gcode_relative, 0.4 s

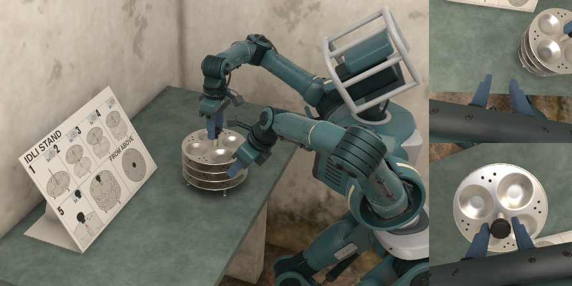R 414 -192 174, 0 0 -100, 55 84 0, 39. L 385 32 197, 40 -32 -86, -62 -79 0, 32. Base. Camera 572 1268 1090, -9 -83 -55, -99 11 0

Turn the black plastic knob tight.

T1 G91 G1 X0.3 Y-0.3 Z-0.6 A0.1 B-0.1 C43.7 S23.0
